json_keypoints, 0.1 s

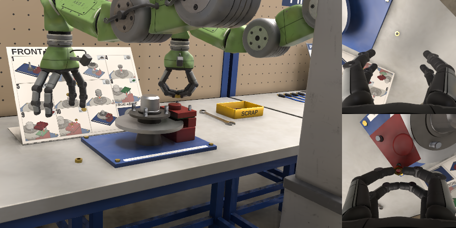R 572 -98 129, 1 0 -100, 52 86 0, 12, tips 18 -15 130, 18 13 130, -18 6 130, -18 -6 130. L 522 290 143, 0 0 -100, -50 86 0, 105, tips 19 61 147, 18 -60 147, -18 -61 147, -18 61 147. Base. Camera -407 579 364, 81 -54 -24, -55 -84 5
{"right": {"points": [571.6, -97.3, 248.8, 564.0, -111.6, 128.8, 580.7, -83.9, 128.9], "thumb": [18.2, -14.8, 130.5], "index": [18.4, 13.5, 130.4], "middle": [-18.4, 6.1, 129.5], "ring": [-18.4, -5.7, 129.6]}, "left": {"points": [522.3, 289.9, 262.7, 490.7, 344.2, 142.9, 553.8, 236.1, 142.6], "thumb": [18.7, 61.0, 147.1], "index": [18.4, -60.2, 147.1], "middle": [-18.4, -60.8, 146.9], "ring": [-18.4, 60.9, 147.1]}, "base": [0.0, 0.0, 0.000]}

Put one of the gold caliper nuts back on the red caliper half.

{"right": {"points": [573.6, -98.7, 242.1, 568.3, -107.1, 122.1, 578.7, -90.0, 122.1], "thumb": [18.2, -10.0, 128.2], "index": [18.4, 5.9, 127.1], "middle": [-18.4, 0.1, 126.4], "ring": [-18.4, 0.4, 126.4]}, "left": {"points": [522.3, 290.0, 262.6, 490.6, 344.6, 142.8, 553.9, 236.2, 142.5], "index": [18.4, -60.4, 147.0], "middle": [-18.4, -61.7, 146.8], "ring": [-18.4, 60.6, 147.1]}, "base": [0.2, -0.1, -0.001]}
